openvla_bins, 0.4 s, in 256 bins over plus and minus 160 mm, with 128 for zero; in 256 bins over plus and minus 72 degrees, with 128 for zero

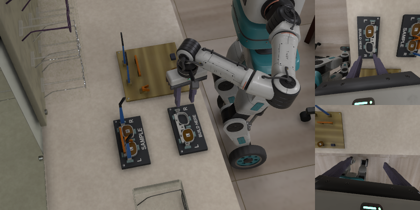R 55 -560 1661, 1 57 82, -9 -82 56, 128. L 96 -16 1488, 0 57 82, -93 30 -20, 43. Base. Camera 1302, -1 -56 -83

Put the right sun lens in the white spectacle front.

128 128 128 128 128 128 255 118 58 177 128 118 114 91 128 128 128
